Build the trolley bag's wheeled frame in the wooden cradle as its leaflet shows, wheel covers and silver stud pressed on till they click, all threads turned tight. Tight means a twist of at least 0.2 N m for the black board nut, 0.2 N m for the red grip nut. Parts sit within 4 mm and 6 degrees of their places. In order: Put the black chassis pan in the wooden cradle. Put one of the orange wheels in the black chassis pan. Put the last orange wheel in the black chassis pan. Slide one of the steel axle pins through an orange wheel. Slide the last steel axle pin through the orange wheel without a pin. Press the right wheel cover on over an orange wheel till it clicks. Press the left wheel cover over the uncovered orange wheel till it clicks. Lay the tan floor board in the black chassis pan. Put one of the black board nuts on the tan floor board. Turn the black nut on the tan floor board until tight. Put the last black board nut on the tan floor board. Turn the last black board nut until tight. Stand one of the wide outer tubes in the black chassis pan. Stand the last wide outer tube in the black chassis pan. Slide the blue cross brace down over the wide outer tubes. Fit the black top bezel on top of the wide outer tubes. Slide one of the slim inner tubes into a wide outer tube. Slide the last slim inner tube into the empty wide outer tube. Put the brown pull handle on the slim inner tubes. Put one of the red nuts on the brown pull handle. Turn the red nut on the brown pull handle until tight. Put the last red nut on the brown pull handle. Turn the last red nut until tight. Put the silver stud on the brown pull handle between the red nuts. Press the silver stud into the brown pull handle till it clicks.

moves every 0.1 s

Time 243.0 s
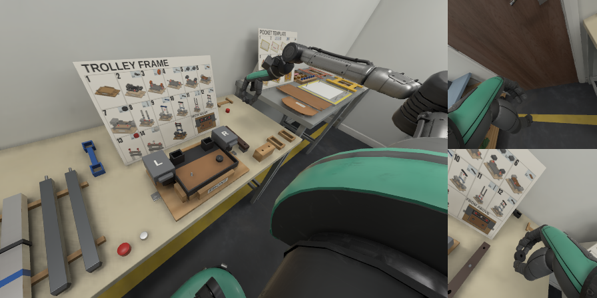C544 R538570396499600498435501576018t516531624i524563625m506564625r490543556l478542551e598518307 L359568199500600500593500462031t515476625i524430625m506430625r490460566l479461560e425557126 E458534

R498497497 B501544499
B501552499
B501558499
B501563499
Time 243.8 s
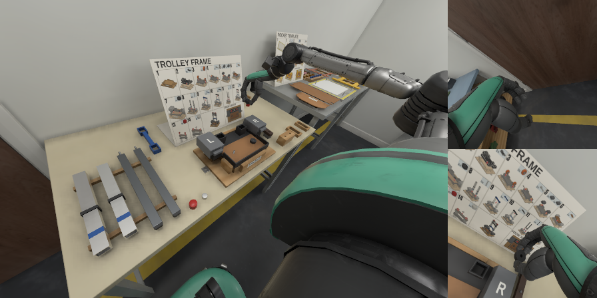C544 R538569396500600499434501576018t516531624i524563625m506564625r490543556l478542551e599518307 L359569200500600500593500462031t515476625i524430625m506430625r490460566l479461560e426557127 E458534

B501555499
B501548499
B501539499
B501529499
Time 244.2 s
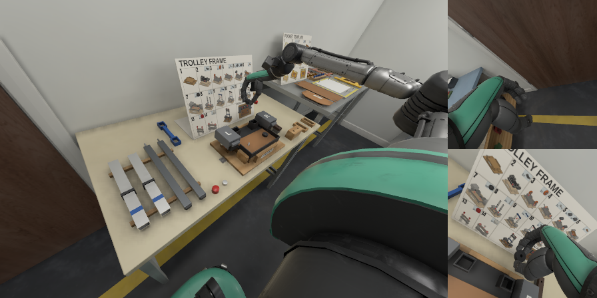C544 R538569396500600499434501576018t516531624i524563625m506564625r490543556l478542551e600518308 L359569200500600500593500462031t515476625i524430625m506430625r490460566l479461560e427557127 E458534

B500518500
hold
hold
hold
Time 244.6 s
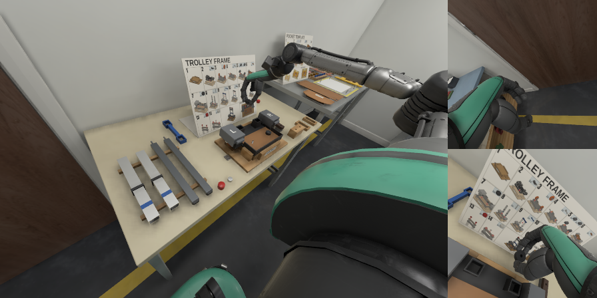C544 R538569396500600499434501576018t516531624i524563625m506564625r490543556l478542551e599518307 L359568200500600500593500462031t515476625i524430625m506430625r490460566l479461560e426557127 E458534

hold
hold
hold
hold
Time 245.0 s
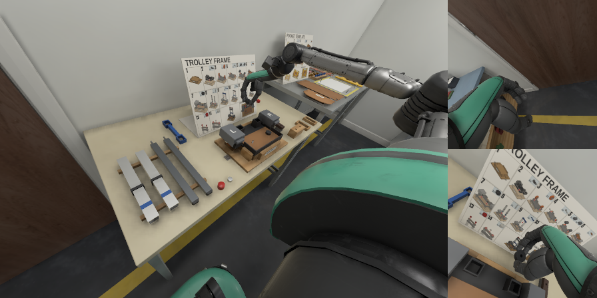C544 R538569396500600499434501576018t516531624i524563625m506564625r490543556l478542551e599518307 L359568200500600500593500462031t515476625i524430625m506430625r490460566l479461560e426557127 E458534

hold
R497490491499501496500
R495480479497502492500
R497476464498500491500
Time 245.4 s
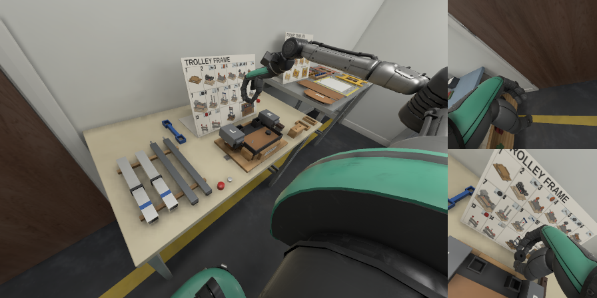C544 R537566392505600497436505576018t516531624i524563625m506564625r490543556l478542551e599514306 L359568199500600500593500462031t515476625i524430625m506430625r490460566l479461560e426557127 E458534

R503482453499496494500
R510491447501491499500
R515501446501487502500
R517514451501484504500
